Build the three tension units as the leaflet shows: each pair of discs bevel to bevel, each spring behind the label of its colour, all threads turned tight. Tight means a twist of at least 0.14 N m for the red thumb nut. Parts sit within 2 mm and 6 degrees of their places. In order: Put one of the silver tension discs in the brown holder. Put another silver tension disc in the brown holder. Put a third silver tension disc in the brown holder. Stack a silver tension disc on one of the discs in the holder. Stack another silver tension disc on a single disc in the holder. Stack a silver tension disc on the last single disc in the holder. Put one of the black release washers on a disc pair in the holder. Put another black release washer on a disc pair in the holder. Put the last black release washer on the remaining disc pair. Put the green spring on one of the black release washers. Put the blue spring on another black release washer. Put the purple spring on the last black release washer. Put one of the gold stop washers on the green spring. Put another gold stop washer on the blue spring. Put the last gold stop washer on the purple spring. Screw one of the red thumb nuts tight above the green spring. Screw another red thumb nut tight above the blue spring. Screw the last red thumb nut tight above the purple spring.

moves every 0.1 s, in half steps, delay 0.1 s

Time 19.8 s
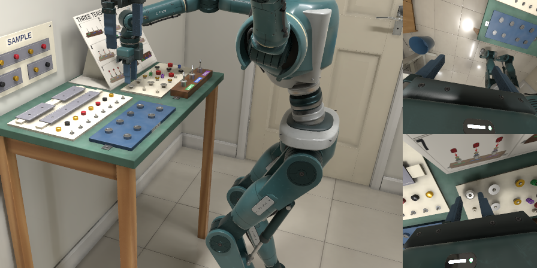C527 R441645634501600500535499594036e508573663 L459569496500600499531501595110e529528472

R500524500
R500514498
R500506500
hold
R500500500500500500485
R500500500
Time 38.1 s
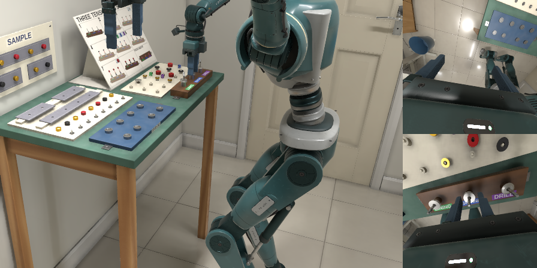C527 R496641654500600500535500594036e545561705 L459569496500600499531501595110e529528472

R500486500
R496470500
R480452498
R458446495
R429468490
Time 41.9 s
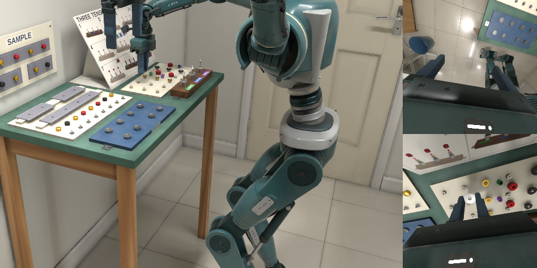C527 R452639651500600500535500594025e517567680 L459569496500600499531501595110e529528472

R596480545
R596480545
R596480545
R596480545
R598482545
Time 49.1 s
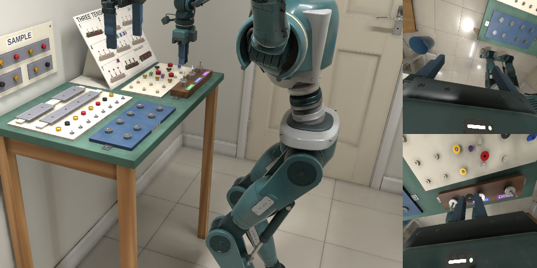C527 R488630648500600501535499594020e538556699 L459569496500600499531501595110e529528472

R506506440
R504510466
R502508486
hold
hold
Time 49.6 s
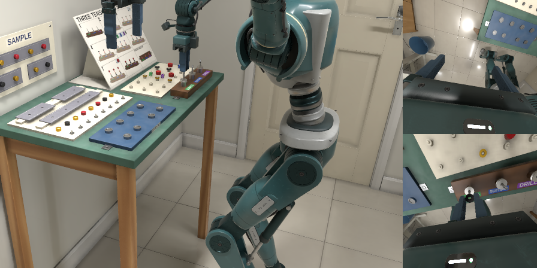C527 R489632634500600500535499594020e530556693 L459569496500600499531501595110e529528472

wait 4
R498502500
hold
R498506500
R500512502e498498498
R500524500
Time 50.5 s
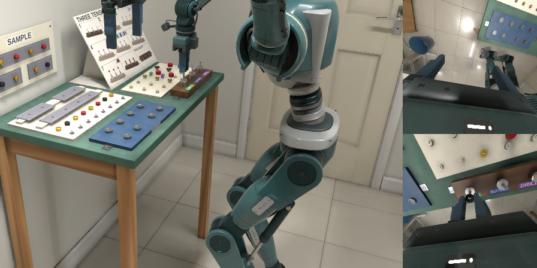C527 R489632634500600500535500594020e530556692 L459569496500600499531501595110e529528472

R500532500
R500532500
R500524500
R502514500
hold
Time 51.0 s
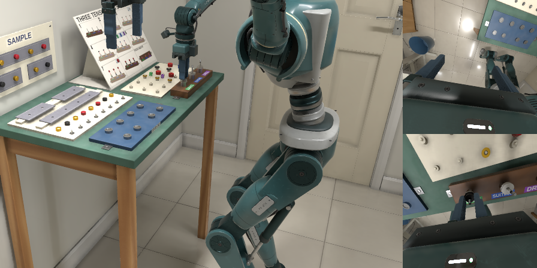C527 R489639634500600500535500594020e529559692 L459569496500600499531501595110e529528472

R500500500
hold
R500500500500500500511
R500500500
hold
hold
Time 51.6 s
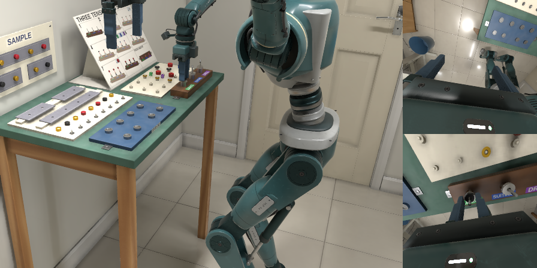C527 R489640634500600500535500594031e528559692 L459569496500600499531501595110e529528472

R500498500
R500484500
R498470504
R493456523
R485452547
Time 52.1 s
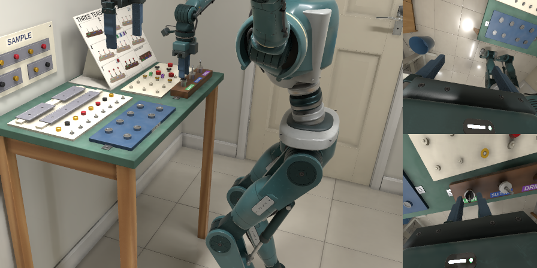C527 R488636635500600500535500594031e529558692 L459569496500600499531501595110e529528472

R476472576
R470498595e537510532
R466516605e533516530
R464524605e527520525
R466528605
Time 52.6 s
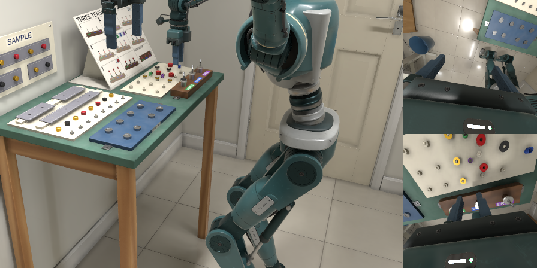C527 R481632657501600500535500594031e538558700 L459569496500600499531501595110e529528472

R467530603
R467530599502500502500
R470532589
R481530560
R491528531
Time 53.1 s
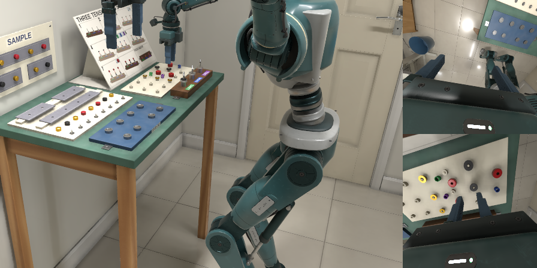C527 R473641683500600500535500594031e542565704 L459569496499600499531501595110e529528472

R497516510
R498506502
hold
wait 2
R500510498
R498522498
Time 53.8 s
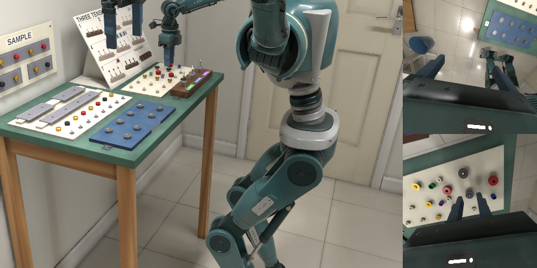C527 R472644685500600500535500594031e541567704 L459569496500600499531501595110e529528472

R500524498
R500518500
R500512500
hold
hold
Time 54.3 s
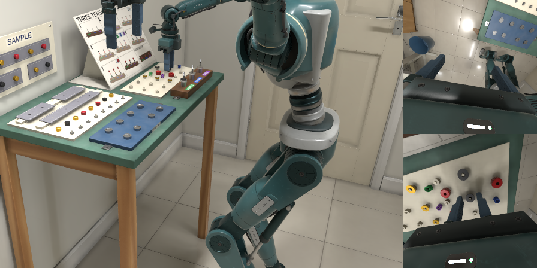C527 R472648685500600500535500594031e540570704 L459569496500600499531501595110e529528472

R500500500500500500485
hold
hold
hold
hold
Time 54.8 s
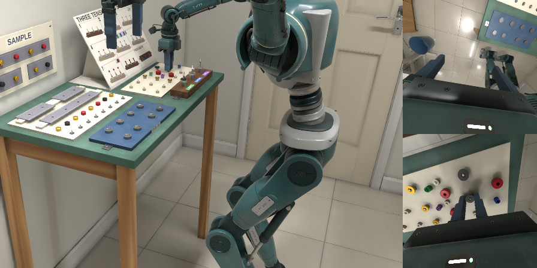C527 R472649685500600500535500594020e540570704 L459569496500600499531501595110e529528472

hold
R500488500
R502472498e506480501
R514452485
R528440467
R542444444
R554458429
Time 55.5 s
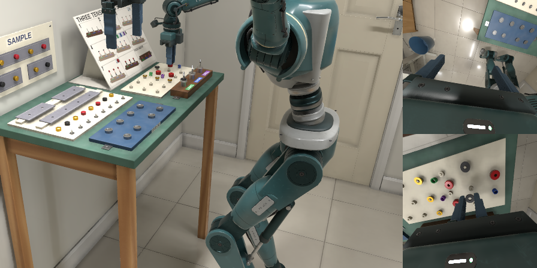C527 R476638680499600501535500594020e545563705 L459569496500600499531501595110e529528472

R563468422
R563470420e516474502
R561478424e508476497
R556490430e502484496
R540502448e494496495
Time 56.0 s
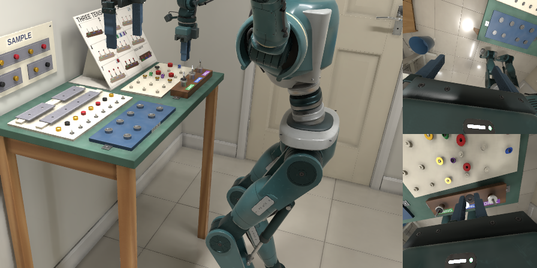C527 R490631662499600501535499594020e548558706 L459569496500600499531501595110e529528472

R523510470e494500497
R509510487
hold
hold
hold
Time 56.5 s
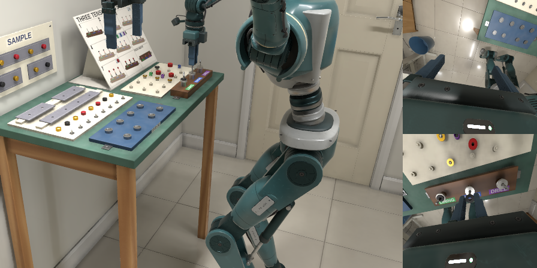C527 R496632654500600500535500594020e547557705 L459569496500600499531501595110e529528472

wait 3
R500502502
R498504502
R498508500
R498512500
R500522500
R500532500
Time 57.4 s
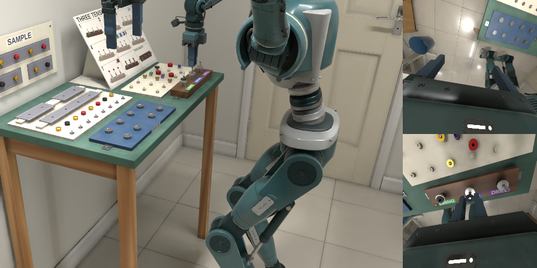C527 R496633654500600500535500594020e547558705 L459569496500600499531501595110e529528472

R500532500
R500524500
R500514500
hold
hold
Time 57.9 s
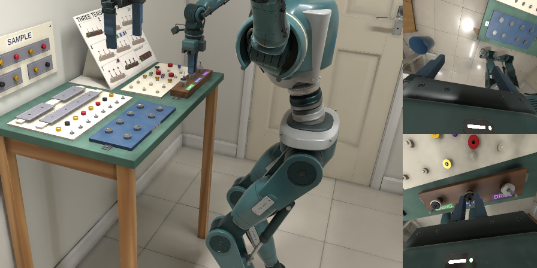C527 R496640654500600501535500594020e545561705 L459569496500600499531501595110e529528472

hold
R500498500500500500511
hold
hold
hold
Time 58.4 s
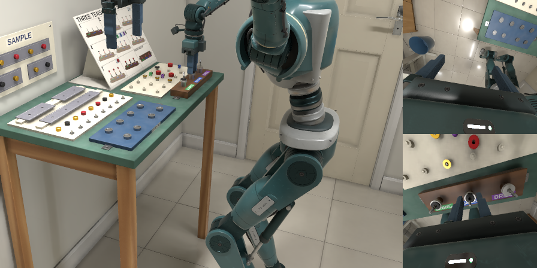C527 R496640654500600501535500594031e545561705 L459569496500600499531501595110e529528472

R500494500
R500480500
R493464507
R480450520
R460460538e502484496
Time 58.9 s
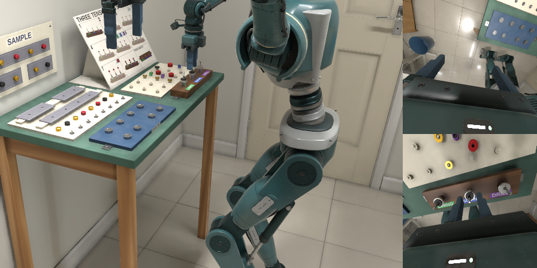C527 R494633656500600501535500594031e547559705 L459569496500600499531501595110e529528472

R437486558e492498495
R426512570e481514494
R424524574e473520491
R424526574e467520486
R424528574
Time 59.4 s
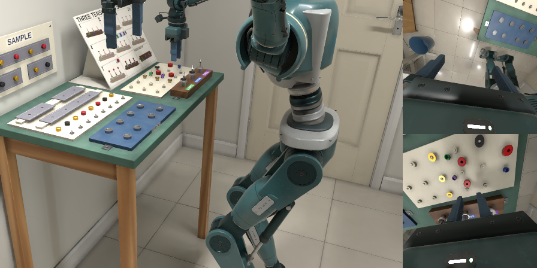C527 R478634672500600500535500594031e544560704 L459569496499600499531501595110e529528472

R426528570
R430530567
R444532550
R466532531
R485524512
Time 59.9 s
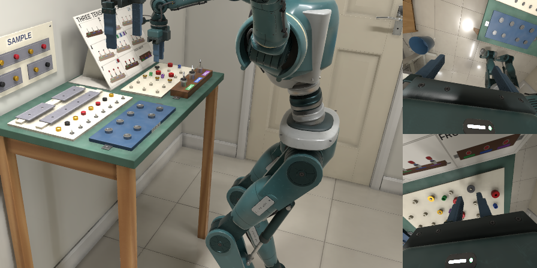C527 R461641688501600500535500594031e533568698 L459569496500600499531501595110e529528472

hold
hold
R500500500
hold
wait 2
R502512502
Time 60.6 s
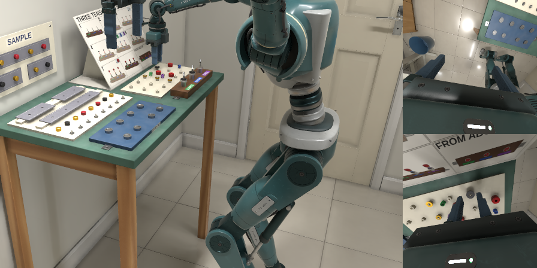C527 R460643689500600500535500594031e532570697 L459569496500600499531501595110e529528472

R502522502
R502524502
R500518500
R500512500
R500506500
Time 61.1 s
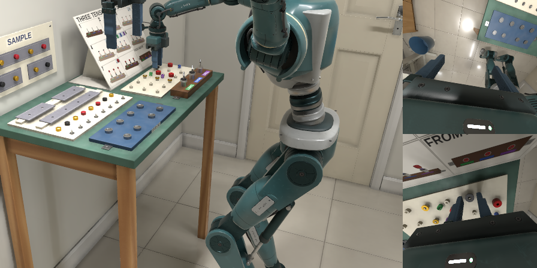C527 R460648689500600500535500594031e531572697 L459569496500600499531501595110e529528472

hold
R500500500500500500485
hold
hold
hold
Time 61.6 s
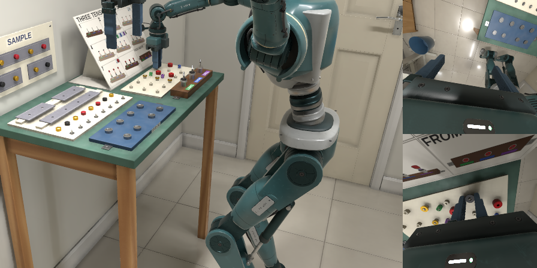C527 R460648689500600500535500594020e531572697 L459569496500600499531501595110e529528472

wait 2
R500488500
R502474498
R517456494
R536446488
R560450480e549458529
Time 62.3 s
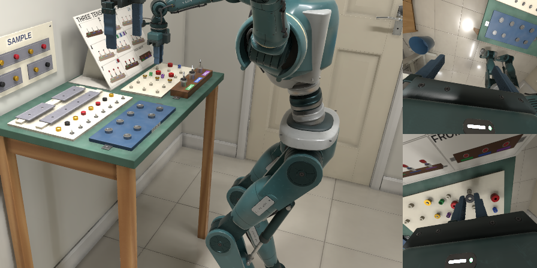C527 R462642688500600501535499594020e533570698 L459569496500600499531501595110e529528472

R579464474
R592474470
R594476470
R592478468
R592478468
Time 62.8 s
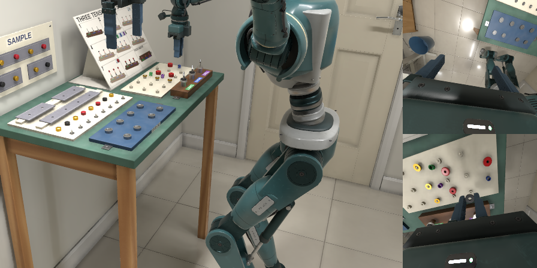C527 R484633681499600501535500594020e550562708 L459569496500600499531501595110e529528472

R588484471
R577494474e557498516
R554504482
R531510489
R513510495
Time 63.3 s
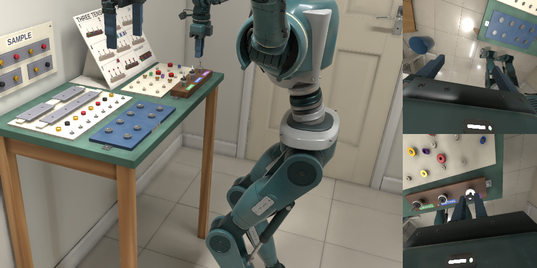C527 R503631674500600501535500594020e565561712 L459569496500600499531501595110e529528472

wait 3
R500500500
hold
hold
R500502500
R500504500
R500508500
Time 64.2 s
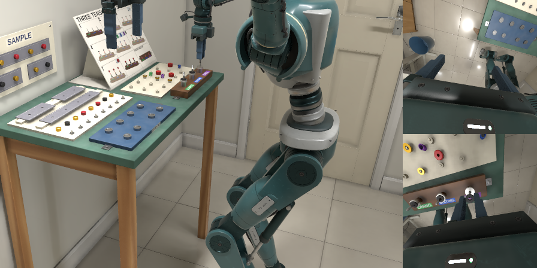C527 R503632674500600500535500594020e566562713 L459569496500600499531501595110e529528472

R498512500
R498522500
R500532500
R502532500
R500526500
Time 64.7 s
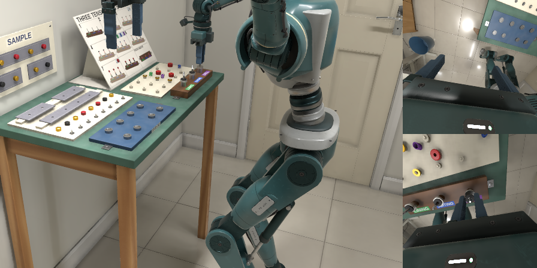C527 R503638674500600500535500594020e565564713 L459569496500600499531501595110e529528472

R500514500
hold
hold
R500500500500500500511
hold
hold
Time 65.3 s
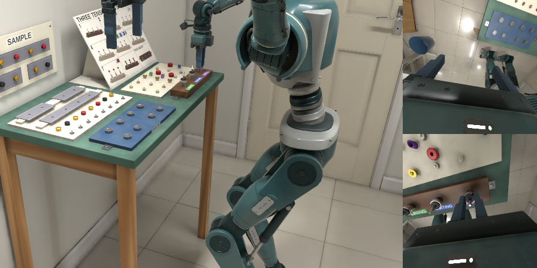C527 R503640674500600500535500594021e564565713 L459569496500600499531501595110e529528472

hold
R500498500
R500486500500510500500
R496472500500518500489
R482456498500522500500
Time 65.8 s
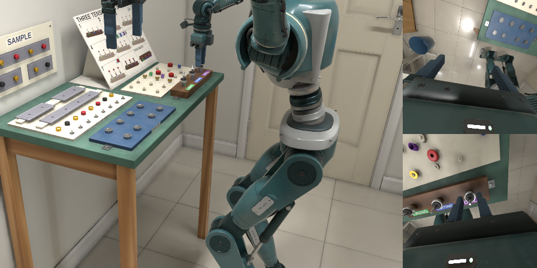C527 R503638674500600500539500592031e564565713 L459569496500600499531501595110e529528472

R462450496500524500500e473472487
R432470493500524500500e444472478
R409498490500524500500
R399518489500524500500
R397526489500524500500
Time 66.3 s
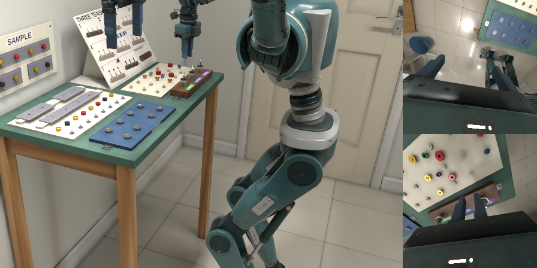C527 R487632672500600500558499582020e553560708 L459569496500600499531501595110e529528472

R397528489500524500500
R399528489500522502500
R405530490500522502500e423520445
R414532493500524502500
R442530496500524502500
